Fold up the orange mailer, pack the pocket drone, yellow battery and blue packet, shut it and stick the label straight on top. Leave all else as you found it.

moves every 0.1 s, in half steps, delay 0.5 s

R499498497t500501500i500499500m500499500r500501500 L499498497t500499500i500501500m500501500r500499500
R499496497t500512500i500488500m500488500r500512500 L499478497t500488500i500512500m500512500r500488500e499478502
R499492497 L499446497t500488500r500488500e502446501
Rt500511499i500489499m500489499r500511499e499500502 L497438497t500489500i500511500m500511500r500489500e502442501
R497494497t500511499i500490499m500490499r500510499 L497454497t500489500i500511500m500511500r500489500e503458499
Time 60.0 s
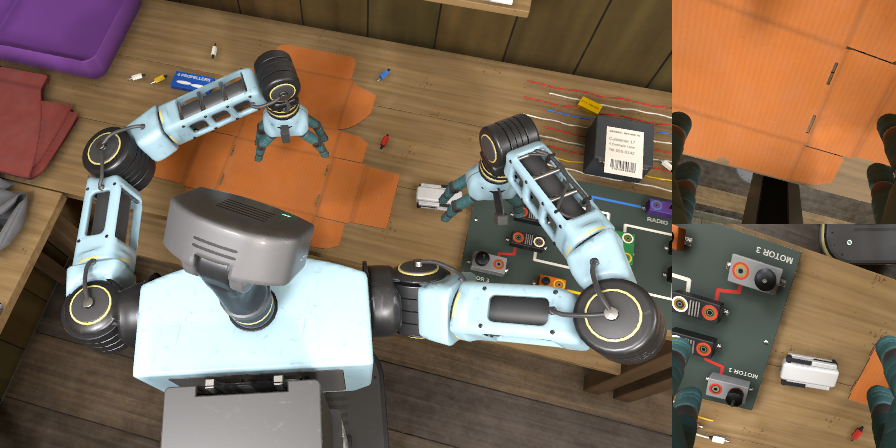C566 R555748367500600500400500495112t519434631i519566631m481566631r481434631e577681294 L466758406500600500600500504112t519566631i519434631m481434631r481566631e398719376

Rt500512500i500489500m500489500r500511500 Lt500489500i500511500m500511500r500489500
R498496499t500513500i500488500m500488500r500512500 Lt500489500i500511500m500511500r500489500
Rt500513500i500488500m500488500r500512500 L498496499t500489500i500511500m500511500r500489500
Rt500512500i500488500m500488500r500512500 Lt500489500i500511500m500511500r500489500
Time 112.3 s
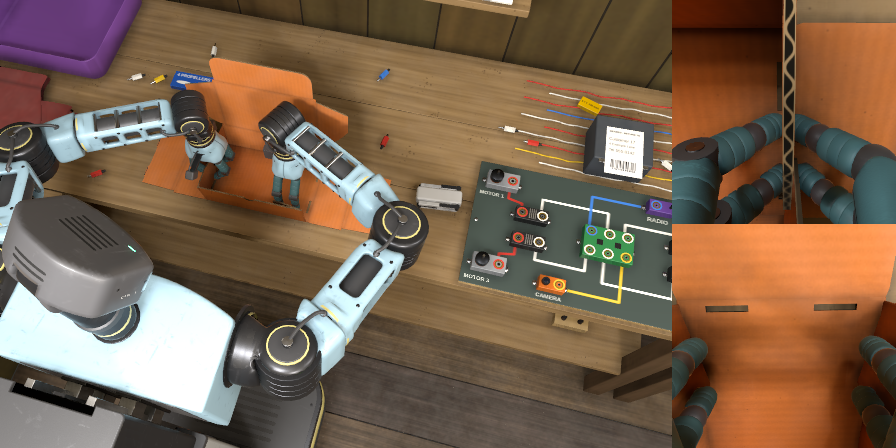C566 R465787402501600500474500404095t518444631i519555631m481555631r481445631e515730344 L420792414501600503404500526000t518508630i519494630m481499628r481513630e348731388

hold
R502500501
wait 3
R522498493t500506500i500495500m500494500r500506500
R546498488t500513500i500489500m500487500r500513500
R565494482t500512500i500489500m500487500r500513500
R576488480t500512500i500489500m500488500r500512500
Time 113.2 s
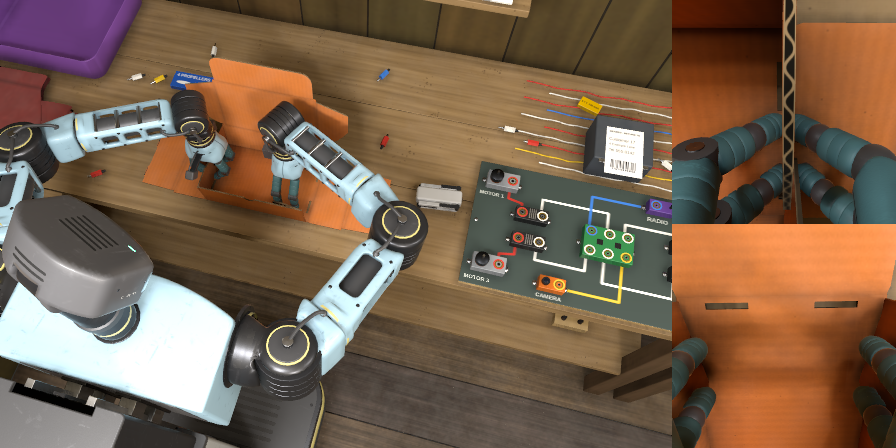C566 R465787402500600500474500404095t518444631i519555631m481556631r481444631e515730344 L420792414501600503404500526000t518508630i519494630m481499628r481513630e348731388

R586480477t500512500i500489500m500488500r500512500
R593472476499504502500t500512500i500489500m500488500r500512500
R595470475495524507500t500512500i500489500m500488500r500512500
R594472474493548512500t500512500i500488500m500488500r500512500
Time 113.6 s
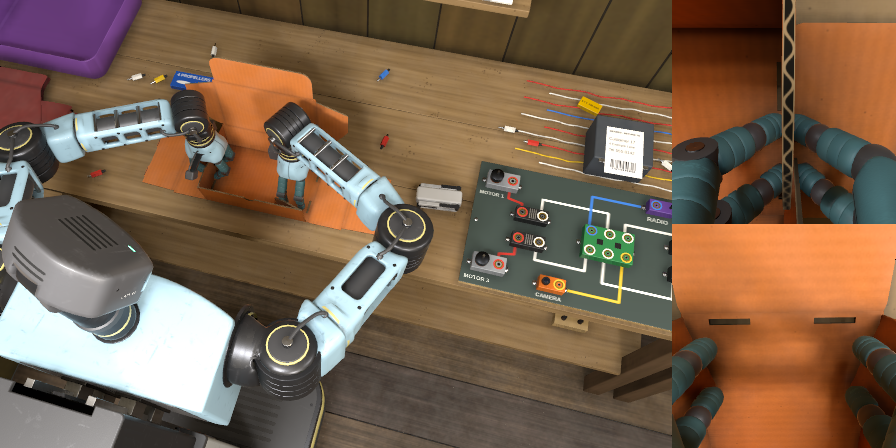C566 R471787401500600500474500404076t518455631i519547631m481546631r481455631e519729341 L420792414501600503404500526000t518508630i519494630m481499628r481513630e348731388

R581480478489570517500t500510500i500488500m500488500r500512500
R567488481488584519500t500505500i500489500m500495500r500505500
R557492486486590520500t500503500i500494500m500495500r500505500
R550496487486592520500t500503499i500496498m500496499r500504499
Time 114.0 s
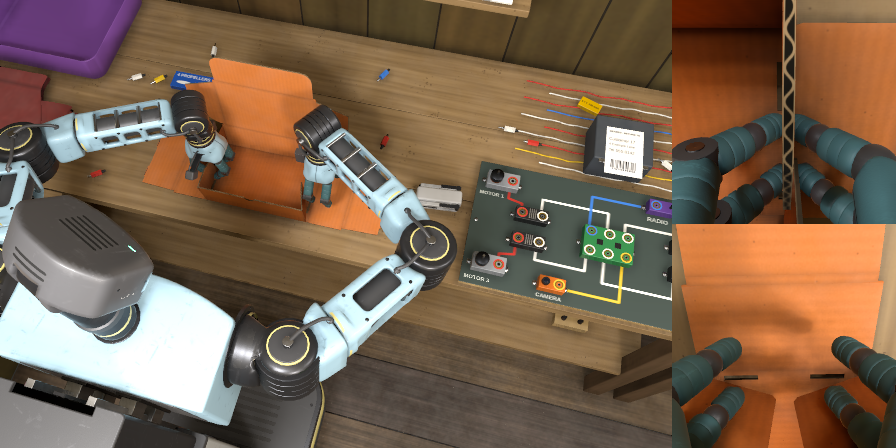C566 R484784397499600500472500404052t518468631i519536631m481534631r481466631e525728335 L420792414501600503404500526000t518508630i519494630m481499628r481513630e348731388

R547502488485592522500t500508497i500489496m500488496r500512496
R546508488487592523500t500503500i500494499m500496499r500504499
R546514488487592523500t500505498i500489497m500491497r500509497
R544518487488592521500t500496502i500504502m500505502r500495502
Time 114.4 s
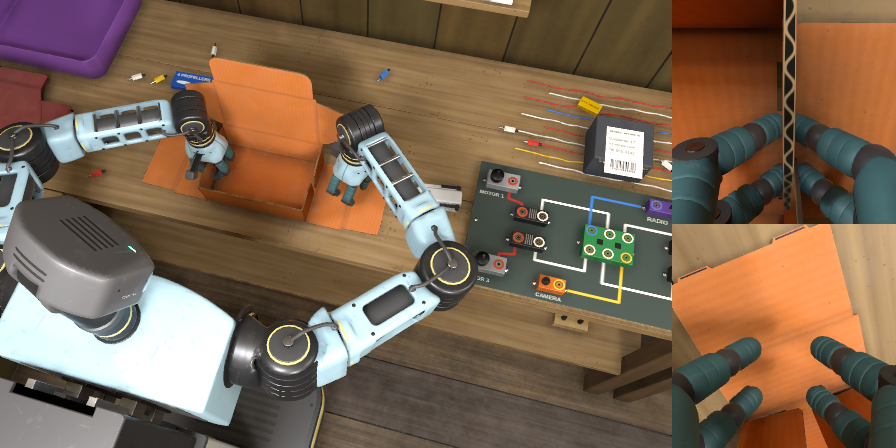C566 R497780393489599497438491422029t518478631i519523632m481523631r481477631e532727325 L420792414501600503404500526000t518508630i519494630m481499628r481513630e348731388

R542520486488590521500i500506502m500505502
R539520487488586521500e516494453
R527514491492562516500e511494466
hold
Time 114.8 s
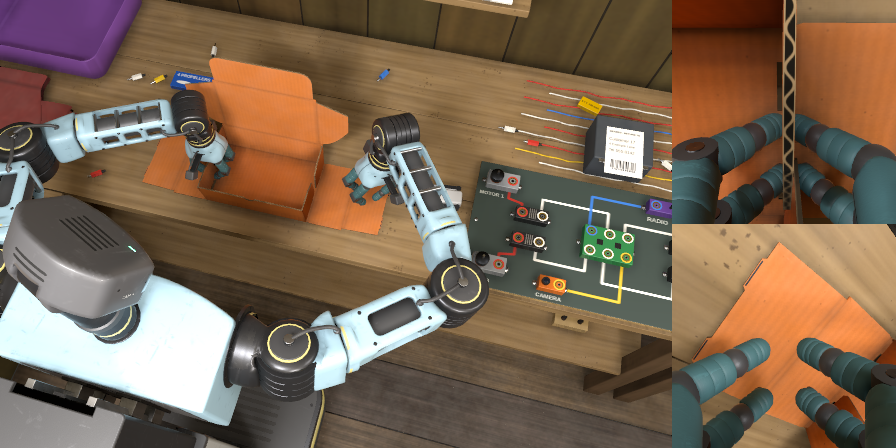C566 R505781391473596500408474472014t518484630i519514629m481515629r481485629e536727316 L420792414501600503404500526000t518508630i519494630m481499628r481513630e348731388

R504504500
hold
hold
hold
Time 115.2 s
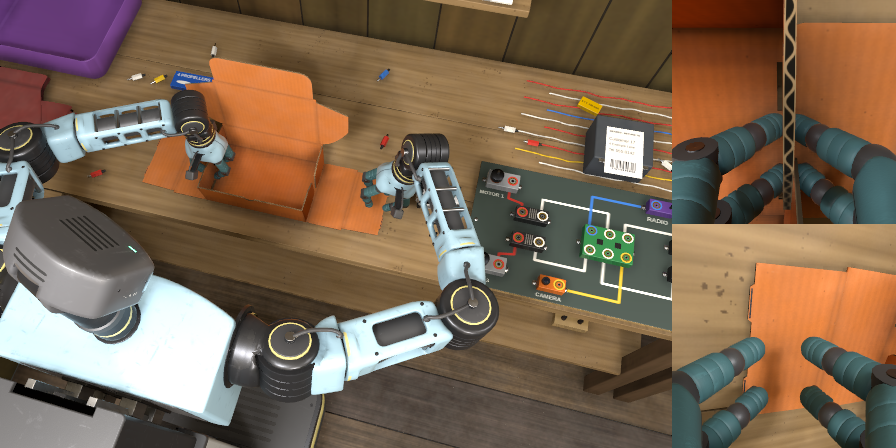C566 R512784389464593509409463519023t518480631i519519631m481519631r481480631e539727309 L420792414501600503404500526000t518508630i519494630m481499628r481513630e348731388

R497514501499500497500
R499528504
R499536504
R497530503
R493520502
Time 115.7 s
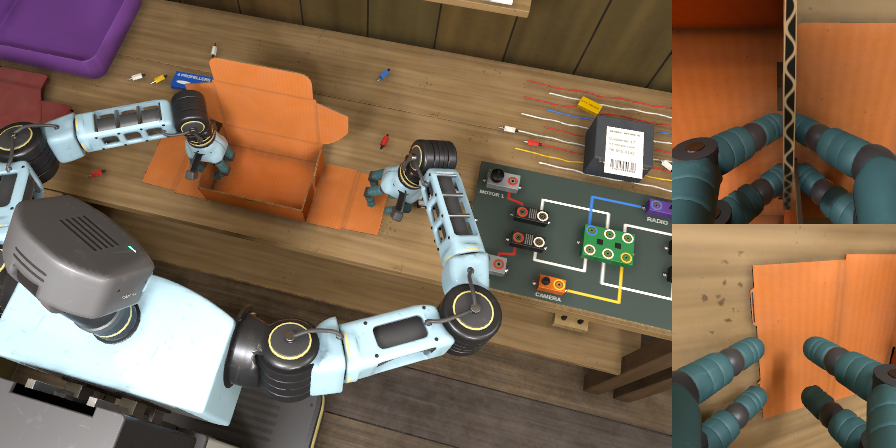C566 R513785389463592510411462524023t518480631i519520631m481520631r481480631e539727308 L420792414501600503404500526000t518508630i519494630m481499628r481513630e348731388

R489510502
R486504503
R484500502
R486496503
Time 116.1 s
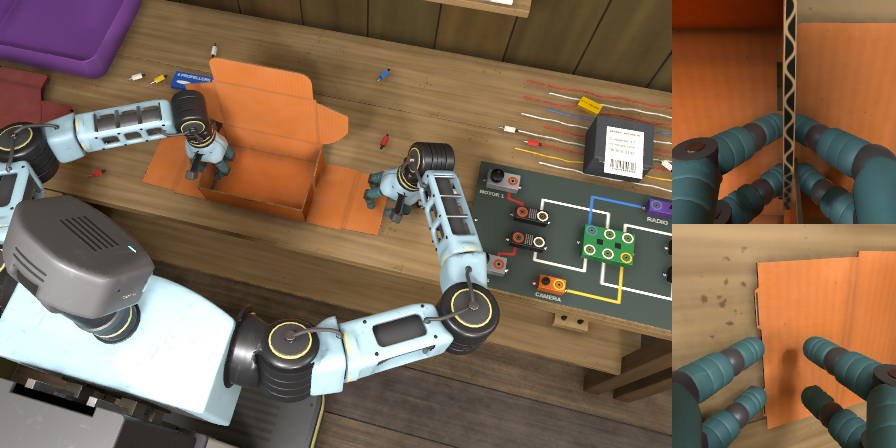C566 R512789390464593510410463524023t518480631i519520631m481520631r481480631e539728309 L420792414501600503404500526000t518508630i519494630m481499628r481513630e348731388

R486492503
R489484502501498503500
R490476503502498507500t500501499
R490466503504500517500t500503499r500503500
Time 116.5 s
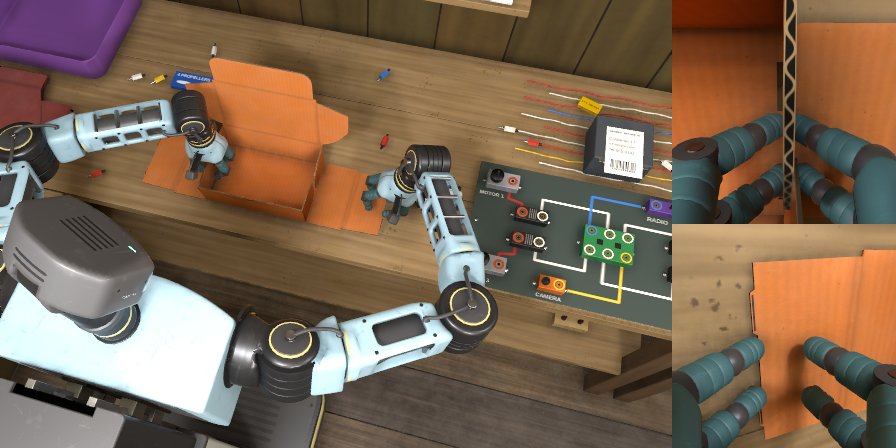C566 R511791390464593510410463524023t518480631i519520631m481520631r481480631e538729309 L420792414501600503404500526000t518508630i519494630m481499628r481513630e348731388

R490460505506500528500
R486458503510500536500i500498500m500499500r500504499
R481458505510500540500t500508498i500493498m500493498r500510497
R474460505510500540500t500509497i500491497m500492497r500512496
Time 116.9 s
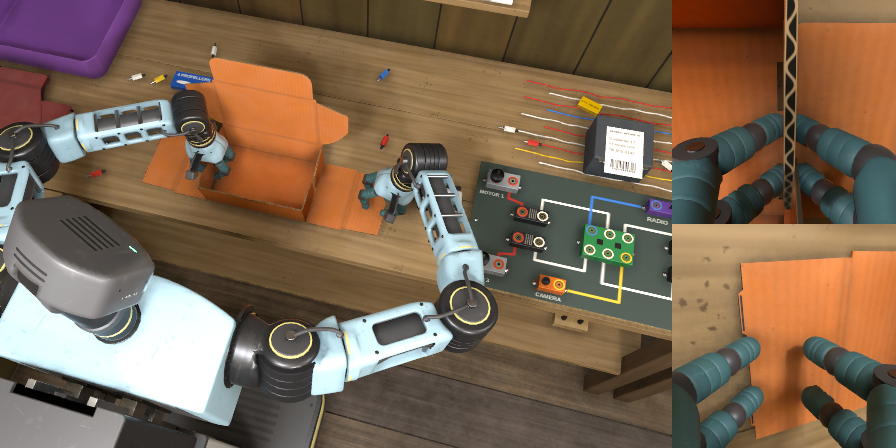C566 R510789390463593510411462524027t518477632i519520631m481520631r481477632e538729310 L420792414501600503404500527000t518508630i519494630m481499628r481513630e348731388

R469464507510500536500m500493498
R465472508
R469478509t500505499i500497499m500497499r500509498
R490486503499500497500t500504500i500497499m500496499r500508499
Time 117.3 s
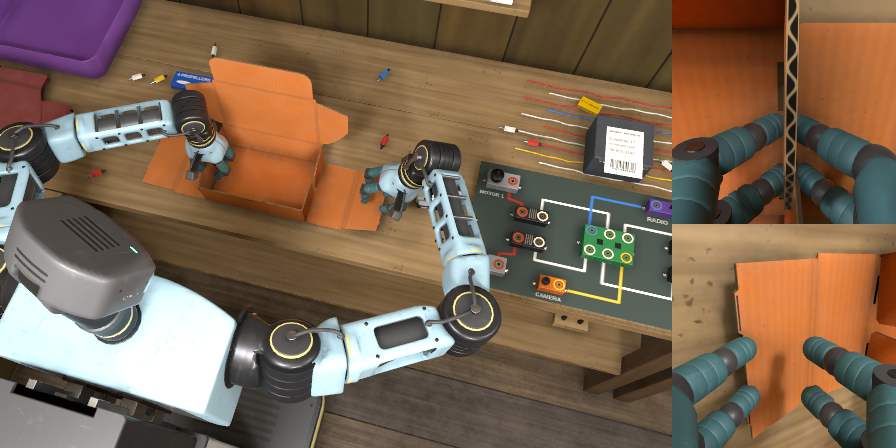C566 R509783391451586513417449522028t518475632i519519631m481519631r481475632e539728308 L421792414500600503404500527000t518508630i519494630m481499628r481513630e348731388

R519496496495500485500i500499500m500499500r500505500
R543518489493500474500t500494503i500510503m500510503r500492503
R555540485491500467500
R543538489
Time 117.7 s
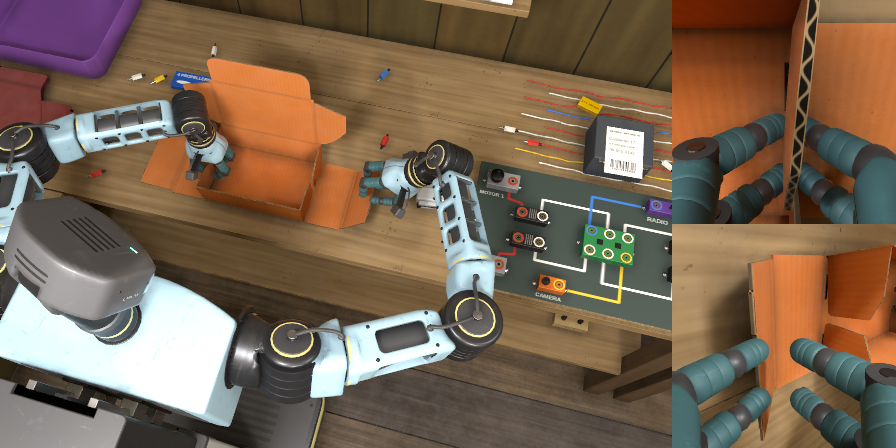C566 R505776392438576517426435520011t518484629i519511628m481512629r481484629e539729306 L421792414501600503404500527000t518508630i519495630m481499628r481513630e348731388

R524522494497500486500t500498500
R508508497498500493500
hold
hold
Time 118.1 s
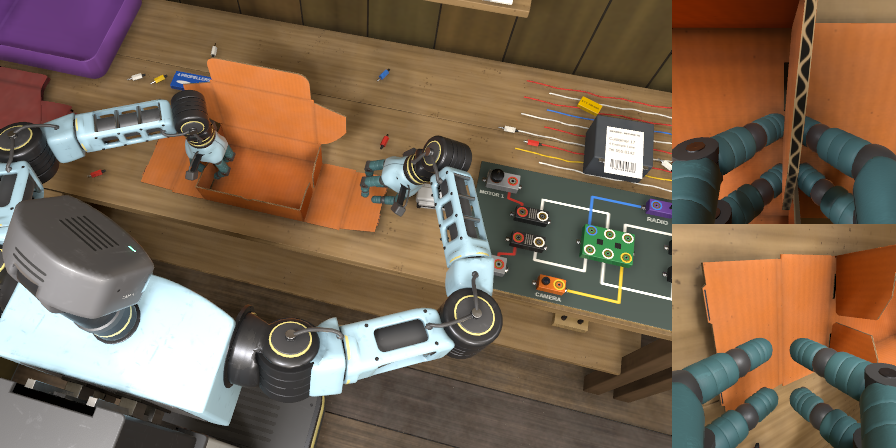C566 R510778390446583514420445522018t518482631i519516630m481516630r481484630e539728306 L420792414501600503404500526000t518508630i519495630m481499628r481513630e348731388

hold
R497528501502500505500
R496554500502500511500
R496558500503500514500
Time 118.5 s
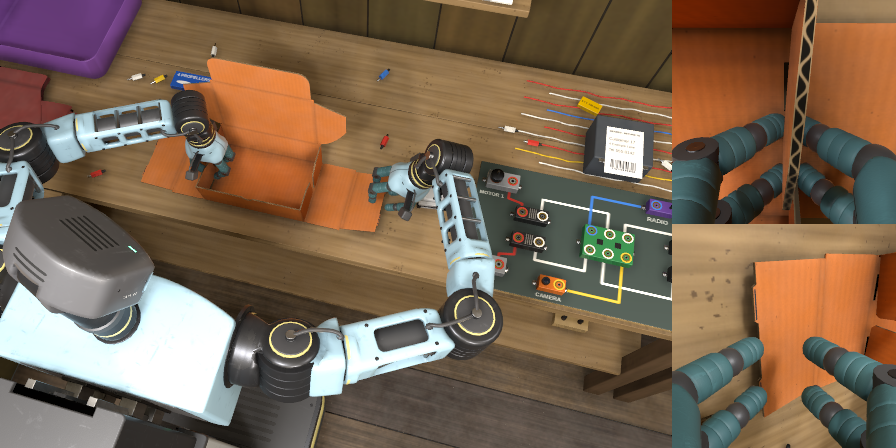C566 R513781390452587513416450522024t519480631i519520631m481520631r481480631e539728306 L420792414501600503404500526000t518508630i519495630m481499628r481513630e348731388

R496540500504500512500
R490520503503500508500
R484508502
R483498504
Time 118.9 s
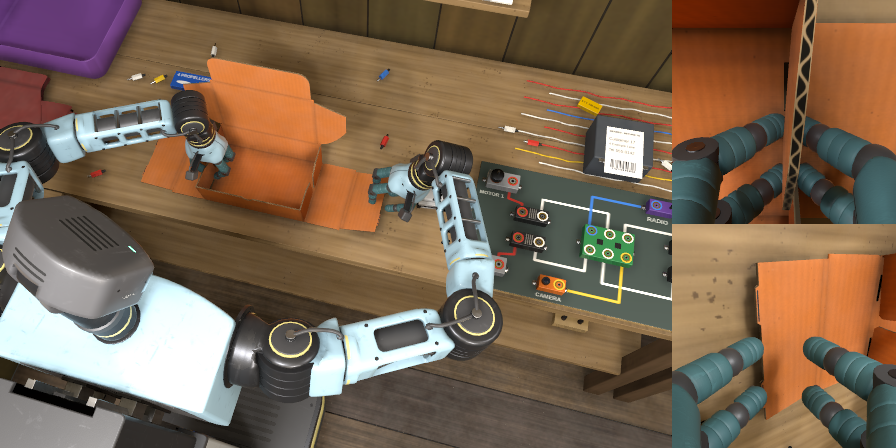C566 R513785390450586513417448522024t518480631i519520631m481520631r481480631e539729306 L420792414501600503404500526000t518508630i519495630m481499628r481513630e348731388

R486490503
R486482503499500502500
R483478504500500504500
R479476505
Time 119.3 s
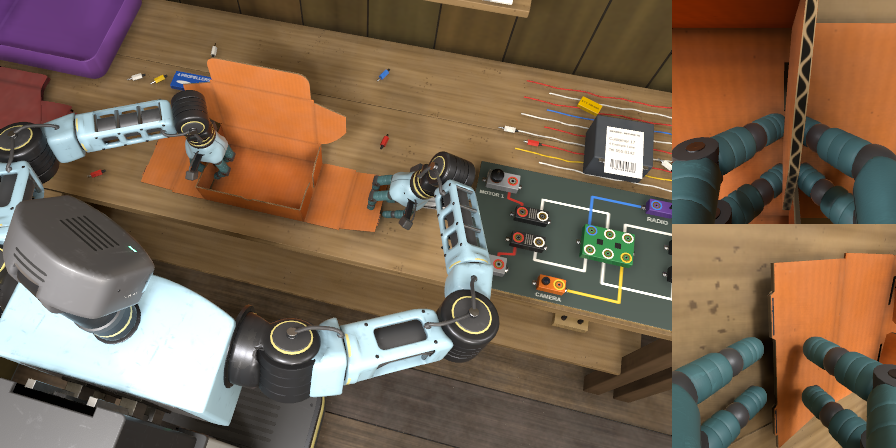C566 R512790390445582515420443521024t519480631i519520631m481520631r481480631e538731307 L420792414501600503404500526000t518508630i519495630m481499628r481513630e348731388

R474474507502500507500
R465454508503500514500
R455430511506500524500
R450412513510500536500
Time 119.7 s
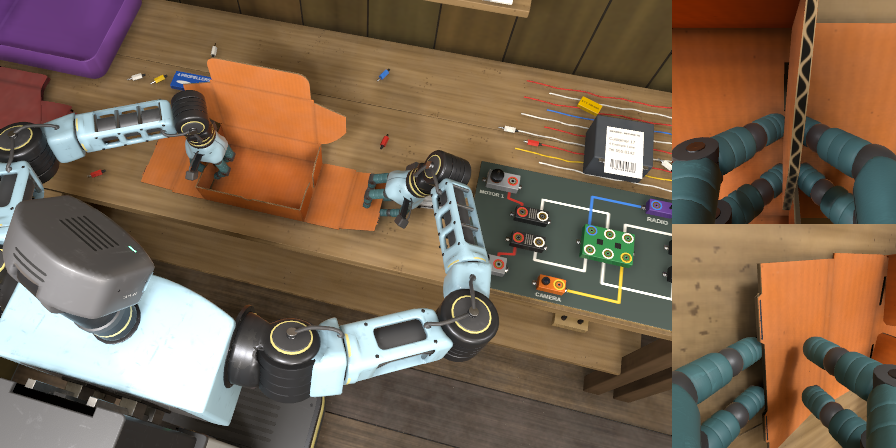C566 R510788390445582515421443521024t518480631i519520631m481520631r481480631e538731307 L420792414501600503404500526000t518508630i519495630m481499628r481513630e348731388

R447408514514500548500
R440414516516500560500t500501500
R433424517517500567500r500501500
R428438520518500569500
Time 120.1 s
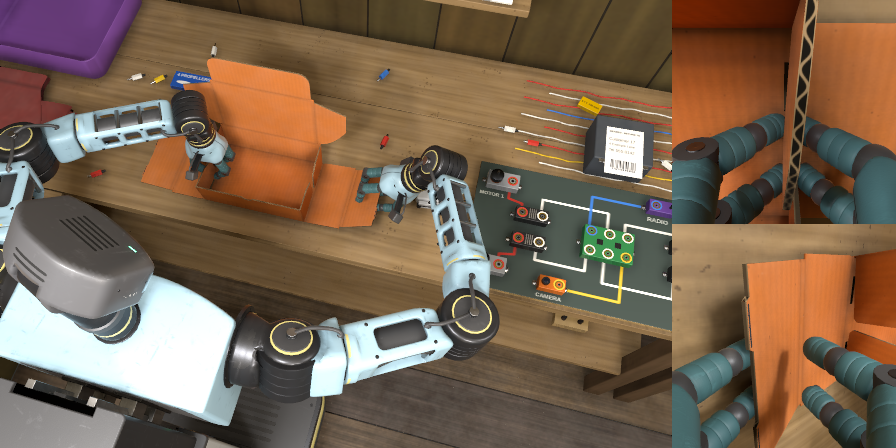C566 R504781392439577516425437520024t519479631i519520631m481520631r481479631e539730307 L420792414501600503404500526000t518508630i519495630m481499628r481513630e348731388

R424454520520500572500
R419476522520500572500
R419496522518500569500r500502499e469566525
R438522517513502550500
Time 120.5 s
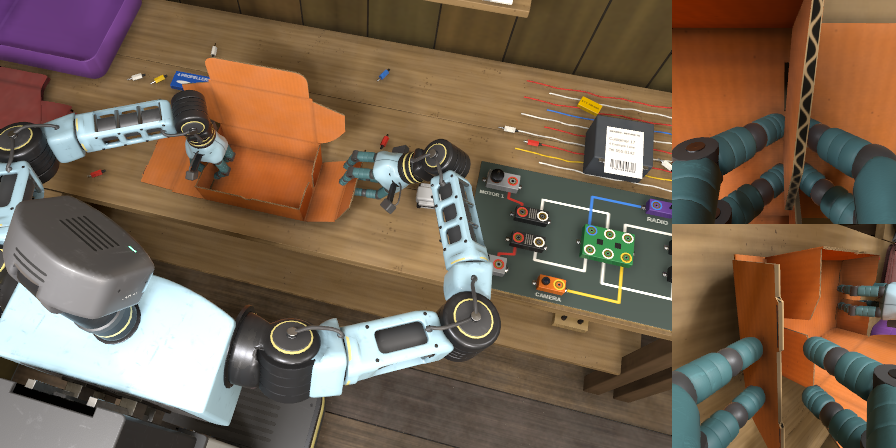C566 R494766394419554522447416514024t518479631i519520631m481520631r481479631e538731306 L421792414501600503404500526000t518508630i519495630m481499628r481513630e348731388

R464542510
R490554503499502497500t500499500
R505554498493500478500r500499500
R508540497494500476500r500499501
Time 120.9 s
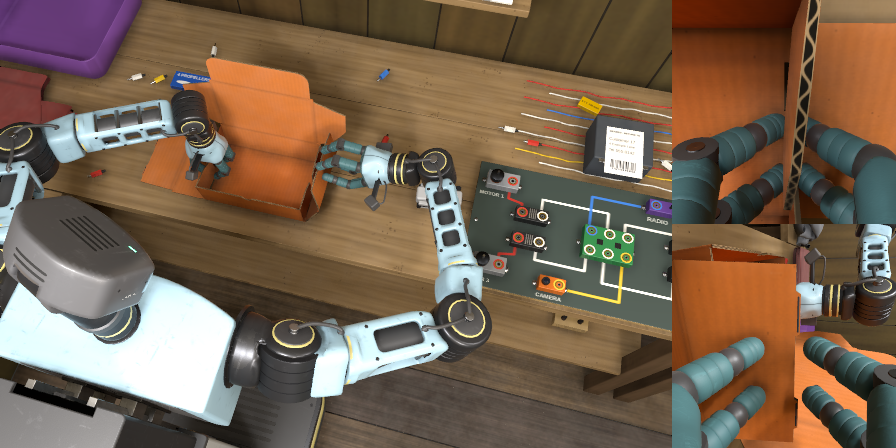C566 R483760397405521525480402505024t518480631i519520631m481520631r481479631e537737307 L421792414501600503404500526000t518508630i519495630m481499628r481513630e348731388

Rt500498501
R500506500498500493500t500498501
hold
Rt500499500r500499500
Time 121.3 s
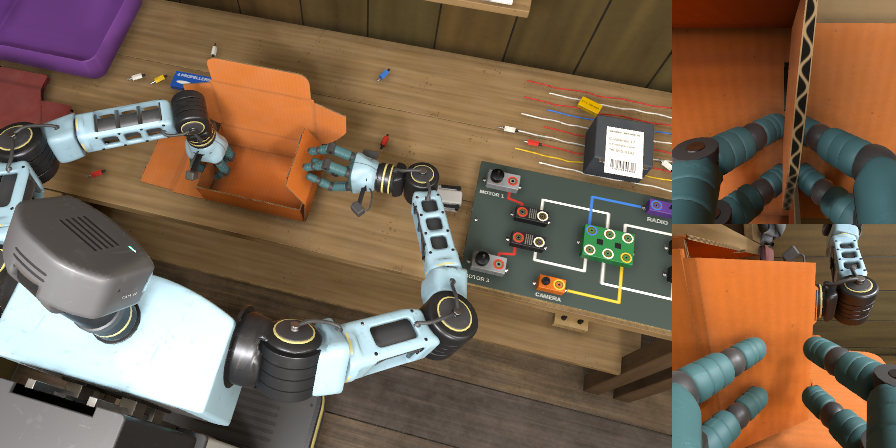C566 R477766399404507526493400502022t519481631i519520631m481520631r481481630e533745310 L420792414501600503404500526000t518508630i519495630m481499628r481513630e348731388

Rr500499500
R497506501496500488500t500494500i500504500m500504500r500494500
R495516502490500464500r500493500
R490524503486500443500t500493500
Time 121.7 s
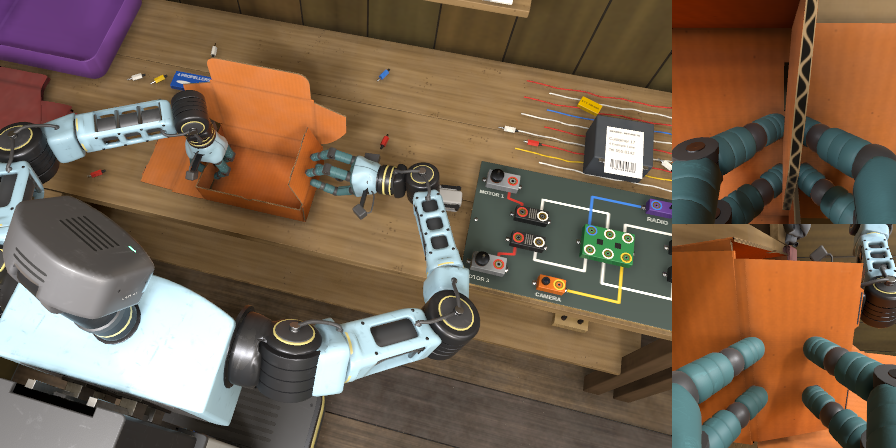C566 R478770399405516526485401504023t519480631i519520631m481520631r481481631e533743310 L420792414501600503404500526000t518508630i519495630m481499628r481513630e348731388

R486522503482500431500
R486518503481500426500t500501500r500499500
R483514504482500424500r500501500
R483512506482500424500 L499510497
